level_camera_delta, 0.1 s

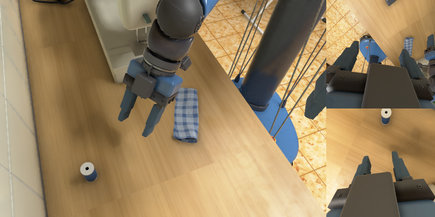R -41 450 278, -34 85 -40, -83 -8 55, 50. L 223 226 147, 0 100 0, -92 0 40, 94. Camera 535, 2 82 57, 100 -3 0

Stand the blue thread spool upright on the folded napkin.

R474504476487512507500 L500500500
